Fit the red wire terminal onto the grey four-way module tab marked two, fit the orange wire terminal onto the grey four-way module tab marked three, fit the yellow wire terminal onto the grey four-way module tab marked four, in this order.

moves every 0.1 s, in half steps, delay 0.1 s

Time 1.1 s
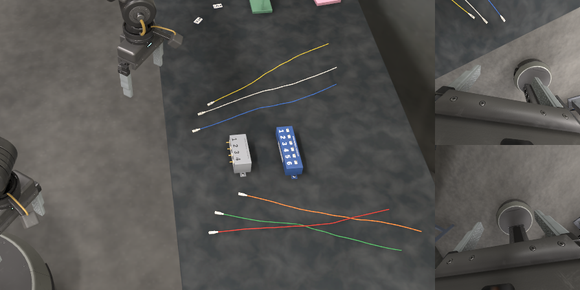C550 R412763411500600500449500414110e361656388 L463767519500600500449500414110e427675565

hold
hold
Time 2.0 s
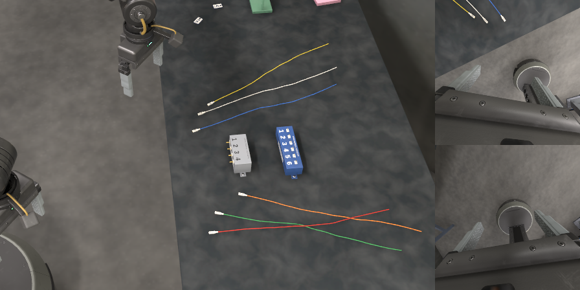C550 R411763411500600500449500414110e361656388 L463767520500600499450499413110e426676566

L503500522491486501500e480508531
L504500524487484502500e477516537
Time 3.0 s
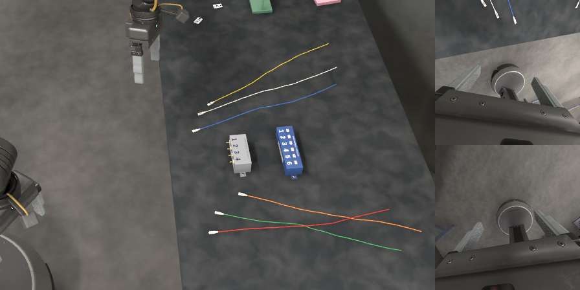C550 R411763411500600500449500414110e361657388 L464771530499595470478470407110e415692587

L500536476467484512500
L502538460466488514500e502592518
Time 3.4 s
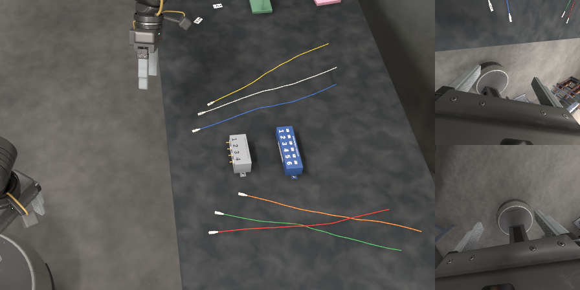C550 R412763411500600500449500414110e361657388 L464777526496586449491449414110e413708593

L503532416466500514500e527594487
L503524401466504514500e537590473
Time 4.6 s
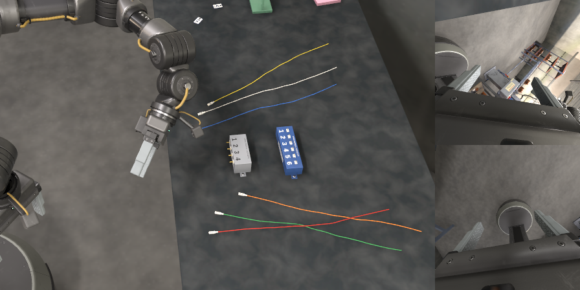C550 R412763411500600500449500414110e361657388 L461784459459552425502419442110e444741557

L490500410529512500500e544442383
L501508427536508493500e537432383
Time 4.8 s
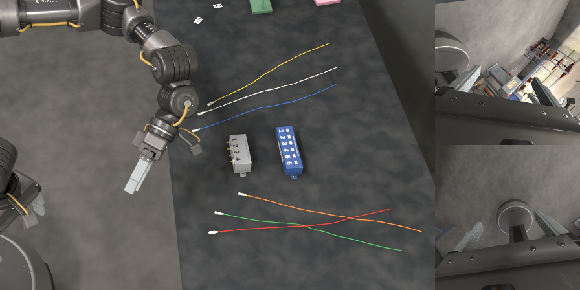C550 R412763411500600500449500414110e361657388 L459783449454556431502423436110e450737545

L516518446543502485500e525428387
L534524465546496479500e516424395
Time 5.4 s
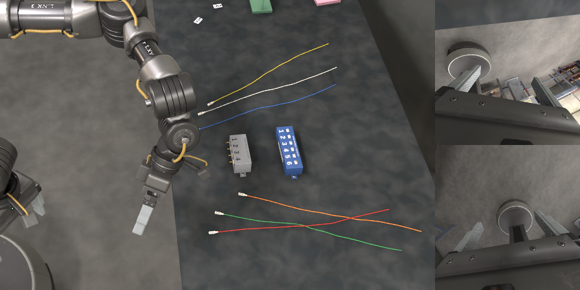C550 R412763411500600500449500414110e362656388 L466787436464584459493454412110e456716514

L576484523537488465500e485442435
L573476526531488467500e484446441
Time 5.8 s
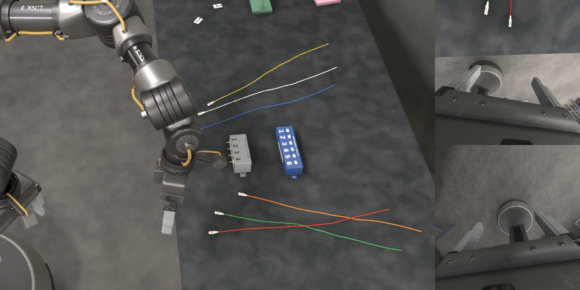C550 R411763411500600500449500414110e361657388 L483786441489598483494483402110e453705501

L548468521518492476500
L540470516514494481500
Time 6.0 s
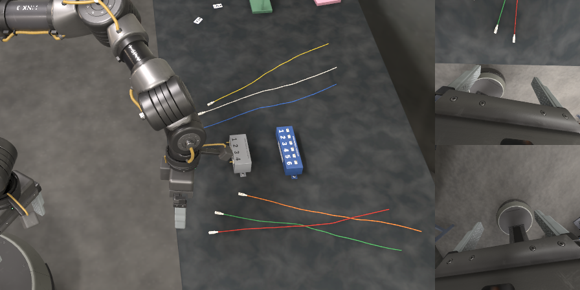C550 R412763411500600500449500414110e361657388 L489782444499600491496491400110e452701497

L528476513512494485500
L517484508508496490500
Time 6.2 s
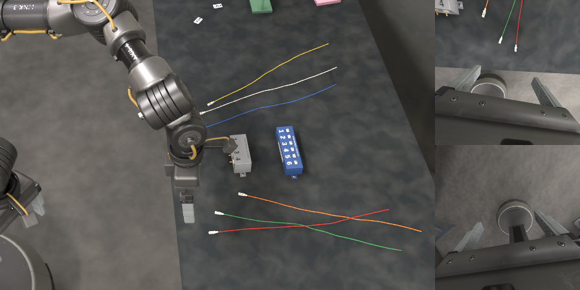C550 R412763411500600500449500414110e361657388 L493779445506600496498496400110e450698495

L508494504
hold
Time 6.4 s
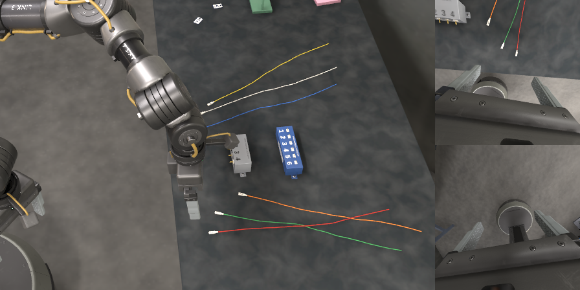C550 R412763411500600500449500414110e361657388 L495777446510599499500499400110e450697493

hold
hold
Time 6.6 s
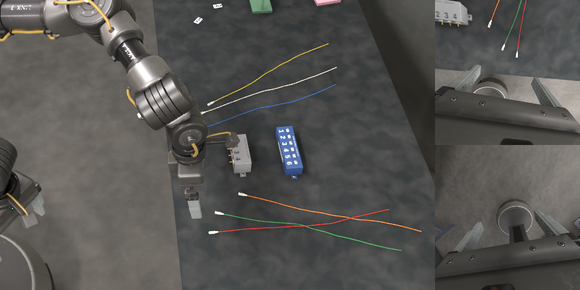C550 R412763411500600500449500414110e361657388 L495777446511599500500500400110e450697493

L510516493500500500488
L521534488500500500471
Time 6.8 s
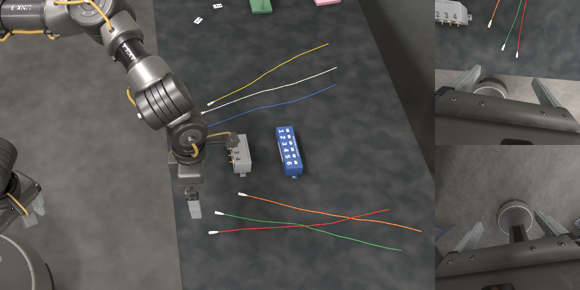C550 R412763411500600500449500414110e361657388 L495777446511599500500500400110e450697493

L532554483
L539560479500500500460
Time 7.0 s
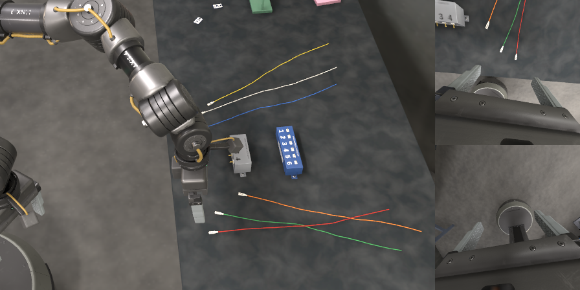C550 R411763411500600500449500414110e361657388 L498781445510599500500500400102e450699490

L540564478500500500469
L539564479500500500473
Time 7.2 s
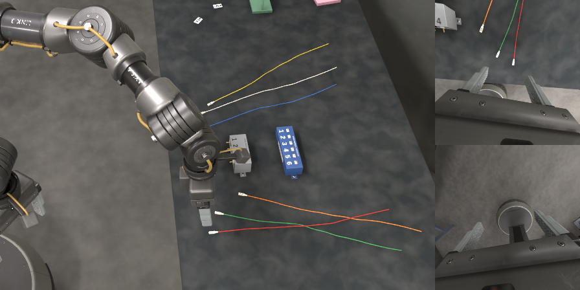C550 R412763411500600500449500414110e361657388 L502787443510600500500500400073e449705485

L534558482
L529546485
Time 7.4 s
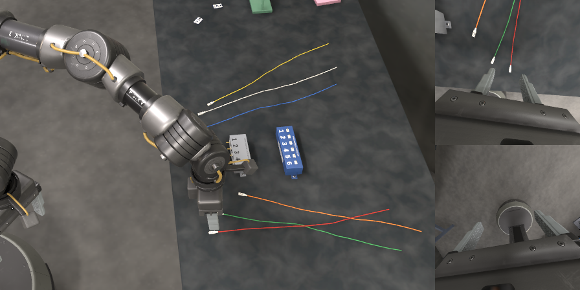C550 R412763411500600500449500414110e361657388 L504792442509600500500500400053e447712477

L519526489
hold
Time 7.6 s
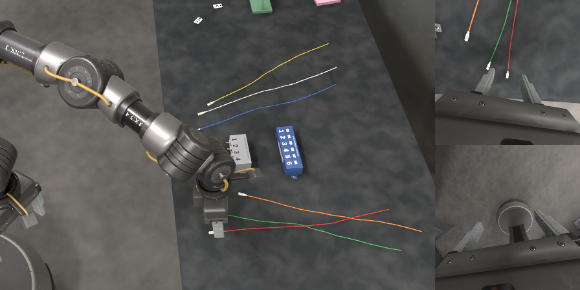C550 R412763411500600500449500414110e361657388 L508798440509600500500500400053e444720470

L503502498
hold
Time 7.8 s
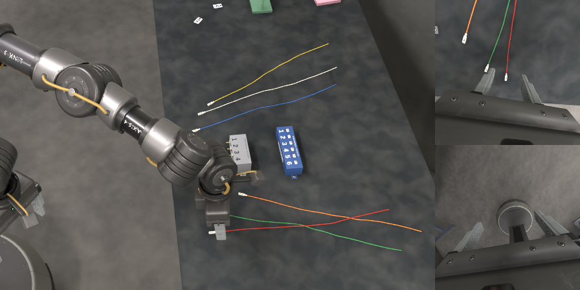C550 R412763411500600500449500414110e361657388 L508798440510600500500500400053e443722467

hold
hold
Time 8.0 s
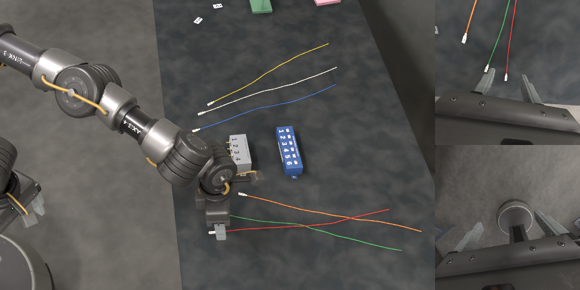C550 R411763411500600500449500414110e361657388 L508798439510600500500500400053e443723467

hold
hold
L497512502499500498468
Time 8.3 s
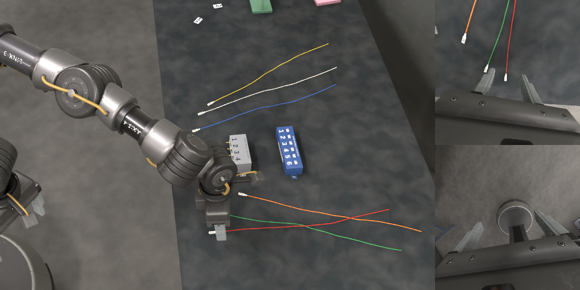C550 R412763411500600500449500414110e361657388 L508798439510600500500500400053e443722467

L494526502501502497464
L495534503
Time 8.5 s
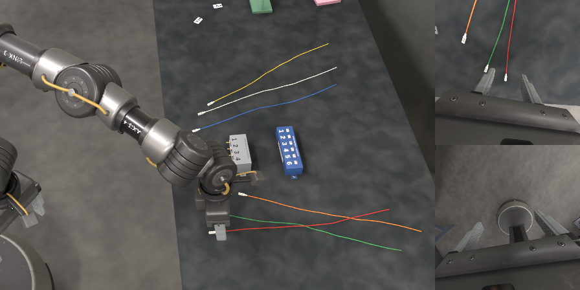C550 R411763411500600500449500414110e361657388 L508799439510599500500500400053e443723468

L498528501
L501520502
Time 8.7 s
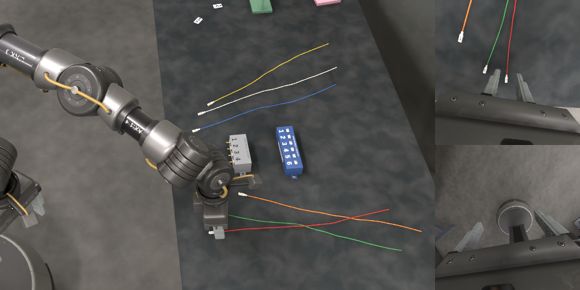C550 R412763411500600500449500414110e361657388 L508802440511599500499500400025e443724468

L500514500
hold
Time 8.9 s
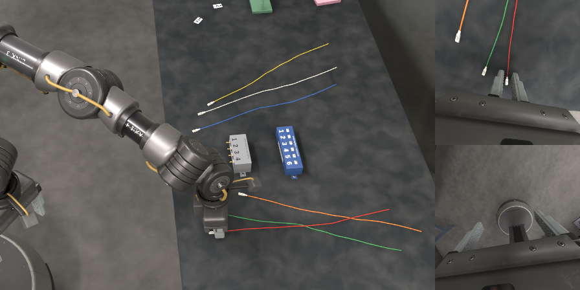C550 R412763411500600500449500414110e361657388 L508804440511599500499500400017e443726468

hold
hold
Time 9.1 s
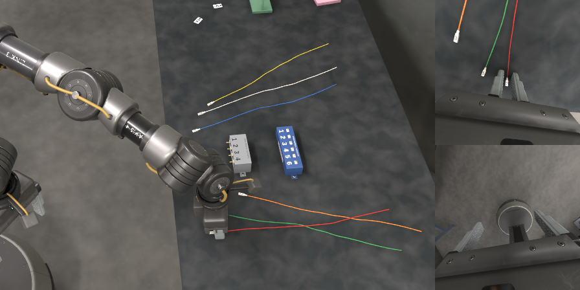C550 R411763411500600500449500414110e361657388 L508805440511599500499500400017e443726468

L499502498500500500483
hold
hold
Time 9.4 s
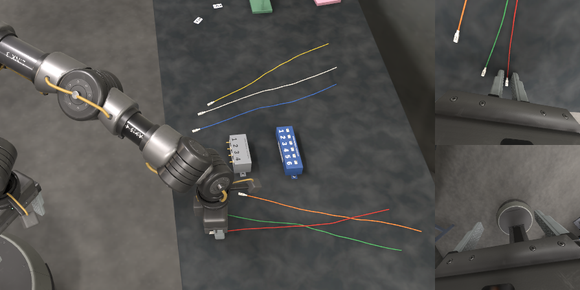C550 R411763411500600500449500414110e361657388 L508805440511599500499500400017e443726468

hold
hold
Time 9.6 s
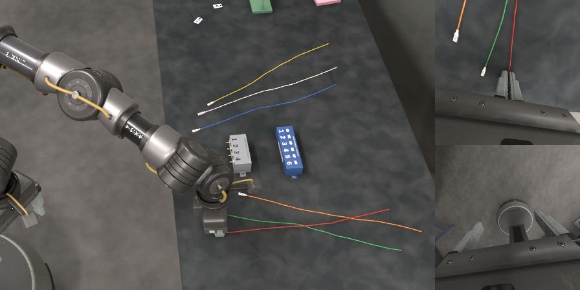C550 R411763411500600500449500414110e361657388 L508805440511599500499500400003e443726468

hold
hold
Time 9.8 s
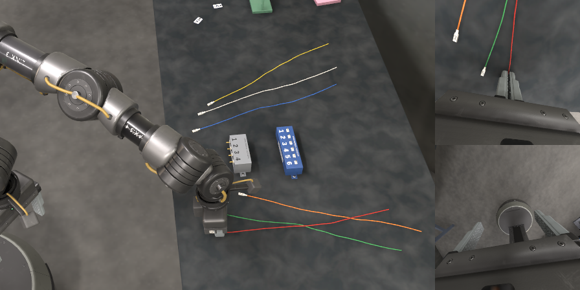C550 R411763411500600500449500414110e361657388 L508805440511599500499500400003e443726468

hold
L497492502500504500500
L493480504500512500500
L488464508500526500500
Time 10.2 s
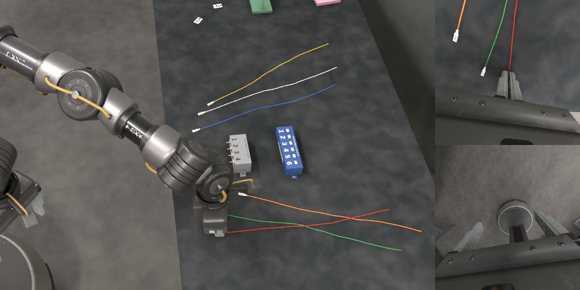C550 R411763411500600500449500414110e361657388 L508805440511599500499500400003e444726468

L482456512501540502500
L477454520501554502500
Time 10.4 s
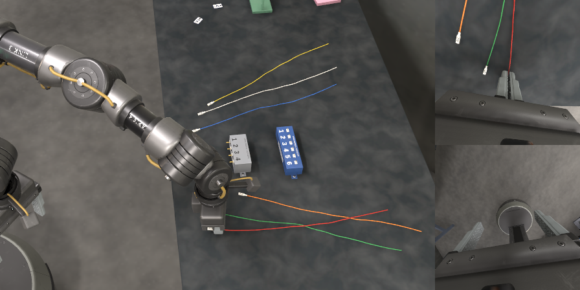C550 R412763411500600500449500414110e361657388 L507802440511599499491500400003e446721473

L475460527499564503500
L475466534498572501500
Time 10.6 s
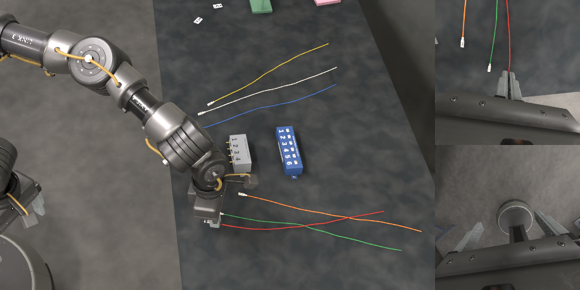C550 R412763411500600500449500414110e361657388 L505798442511599498474501403003e449715480

L477472537500576500500
L480480542501578502500
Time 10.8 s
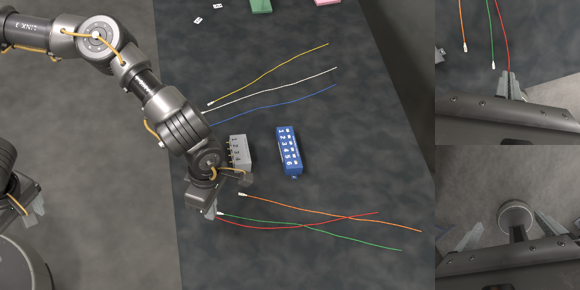C550 R412763411500600500449500414110e361657388 L502794445510599495452500412003e451710489

L482486548501580502500
L485490553501580502500
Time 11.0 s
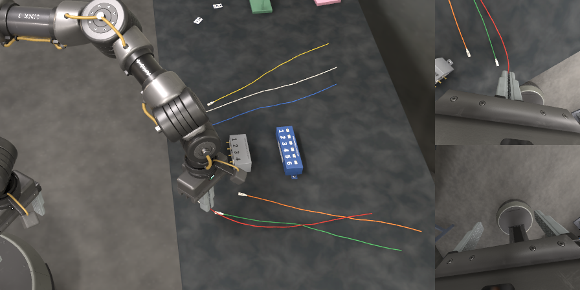C550 R412763411500600500449500414110e361657388 L500792449508599493431501428003e453706496

L488492554500578500500
L490494557501578502500e504492555
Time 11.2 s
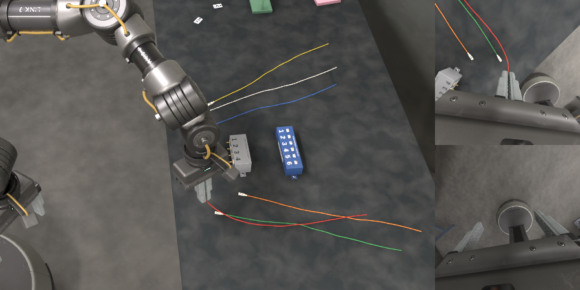C550 R411763411500600500449500414110e361657388 L499791453506599492417501444003e453704503

L492496559501578502500e504502553
L494498559500578500500
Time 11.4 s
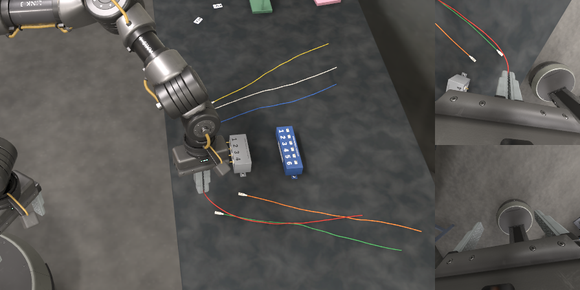C550 R412763411500600500449500414110e361657388 L498790459503599490403501474003e454702509

L499500559500580500500e500500543
L500500558500580500500
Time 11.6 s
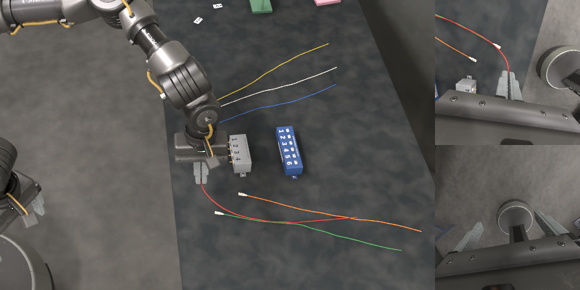C550 R412763411500600500449500414110e361657388 L497790465500599490400500500003e454703514

L502502557502580499500e500500524
L505502557502578499500e500502522
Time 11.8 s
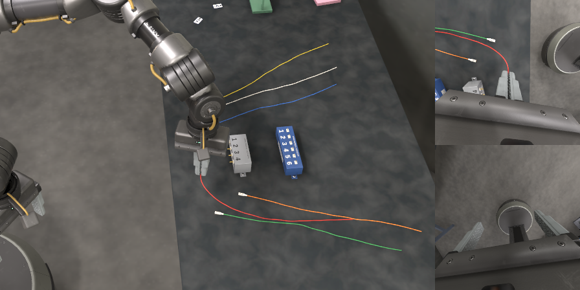C550 R412763411500600500449500414110e361657388 L497790471498599490404500527003e454703517

L505504554502578499500e501506516
L509508549500578500500e502506506
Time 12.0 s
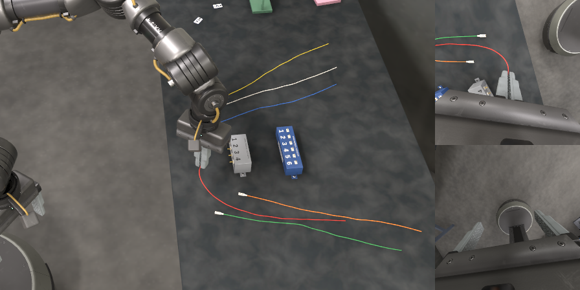C550 R412763411500600500449500414110e361657388 L497791477496600492414501552003e454703520

L513512547500578500500e502506496
L516516542501574502500e502512489
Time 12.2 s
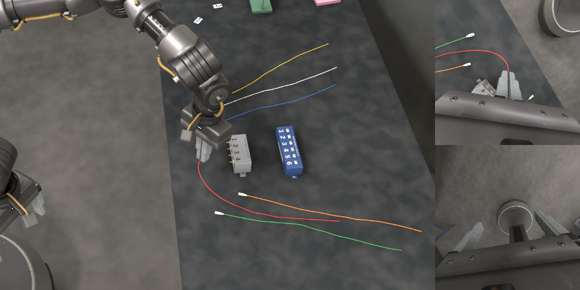C550 R412763411500600500449500414110e361657388 L498791482494600493431501572003e454703521

L519520538502568499500e504518485
L520524533502556499500e505524482
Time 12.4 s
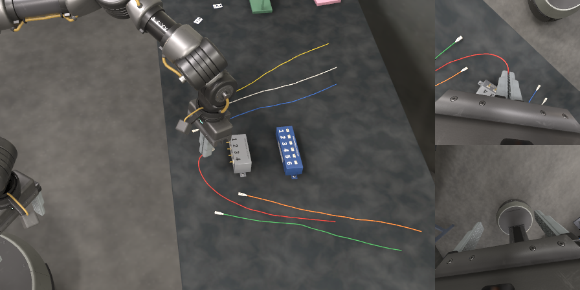C550 R412763411500600500449500414110e361657388 L500793486491599495451500587003e454704520

L522524529500546500500e504524478
L521522520500532500500e504526478
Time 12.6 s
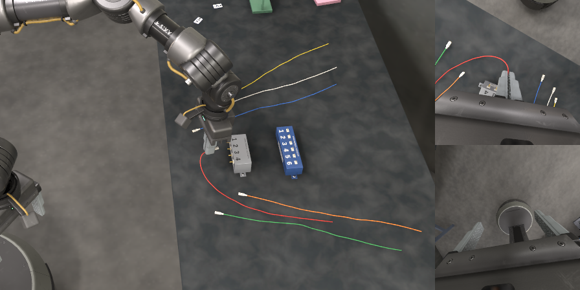C550 R412763411500600500449500414110e361656388 L502795489491600497470500595003e454706519

L517516515500522500500
L509510506500512500500
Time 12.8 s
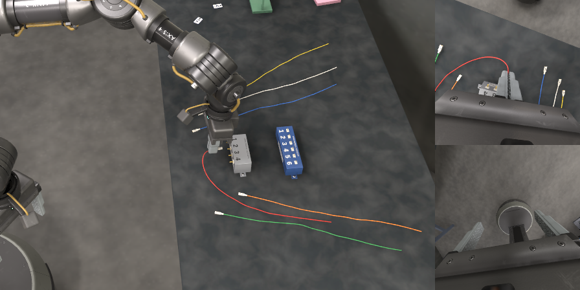C550 R412763411500600500449500414110e361657388 L503797491490599498480500598003e455709516

L505506504
hold
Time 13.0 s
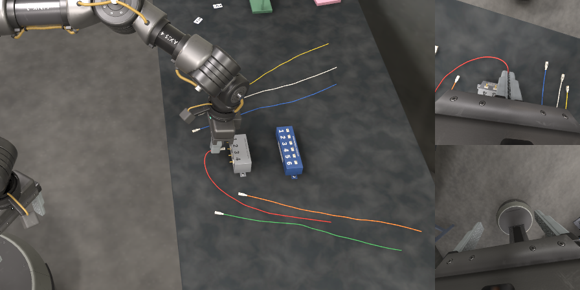C550 R412763411500600500449500414110e361657388 L505799493490599499487500599003e455710515

hold
hold
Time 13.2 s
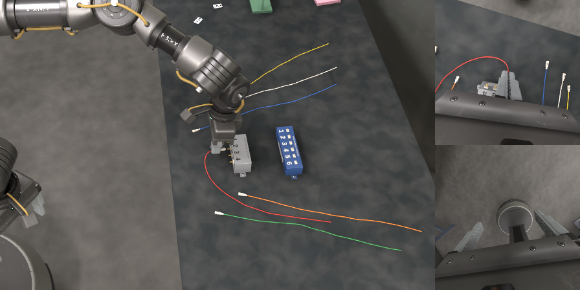C550 R412763411500600500449500414110e361657388 L505799493490599499487500599003e455711514

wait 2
L500500500500502500500
L503500501
L506500501
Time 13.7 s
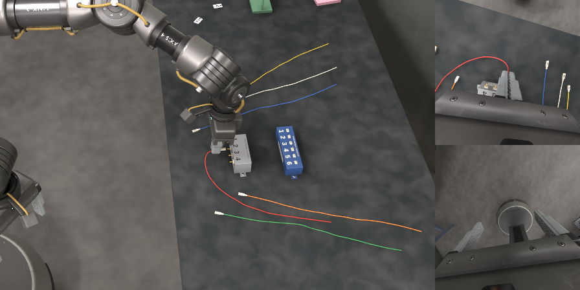C550 R412763411500600500449500414110e361657388 L505799493490599499487500599003e455711514

L508500502
L507500500
